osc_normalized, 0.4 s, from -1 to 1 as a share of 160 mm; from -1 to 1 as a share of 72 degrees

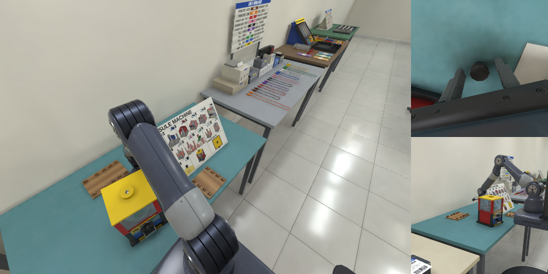R 554 -64 783, -1 0 -100, 44 -90 0, 55. Base. Camera -4 92 1560, 47 -54 -70, -75 -66 0

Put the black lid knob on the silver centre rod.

[0.001, 0.006, 0.001, 0.000, 0.000, 0.000, 0.59, 0.000, 0.000, 0.000]
